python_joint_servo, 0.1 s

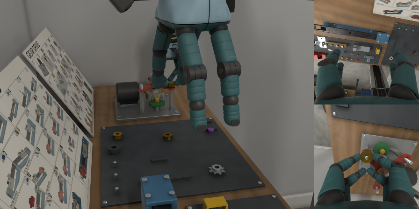R joints 12 96 -58 113 75 -46 26, 293 -443 959, 0 0 -100, 100 0 0, 22, tips 18 -19 131, 19 19 131, -19 8 128, -19 -8 128. L joints 73 40 -70 98 -102 100 -35, 489 163 1156, 0 0 -100, 0 -100 0, 112, tips 19 66 131, 19 -66 131, -19 -66 131, -19 66 131. Torso joints 899. Base. Camera 627 473 1286, -28 -88 -39, -95 31 -2
right.servo_j([0.218, 1.677, -1.009, 1.981, 1.305, -0.804, 0.456])
right.gripper.move(0.022)
right.move_thumb(0.018, -0.019, 0.131)
right.move_index(0.019, 0.019, 0.131)
right.move_middle(-0.019, 0.008, 0.128)
right.move_ring(-0.019, -0.008, 0.128)
left.servo_j([1.268, 0.699, -1.218, 1.711, -1.781, 1.752, -0.619])
left.gripper.move(0.112)
left.move_thumb(0.019, 0.066, 0.131)
left.move_index(0.019, -0.066, 0.131)
left.move_middle(-0.019, -0.066, 0.131)
left.move_ring(-0.019, 0.066, 0.131)
torso.move(0.899)
base.move(0.000, 0.000, 0.000)

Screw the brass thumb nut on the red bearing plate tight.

right.servo_j([0.216, 1.706, -1.041, 2.023, 1.277, -0.776, 1.158])
right.gripper.move(0.007)
right.move_thumb(0.018, -0.014, 0.130)
right.move_index(0.019, 0.010, 0.128)
right.move_middle(-0.019, 0.011, 0.129)
right.move_ring(-0.019, -0.011, 0.129)
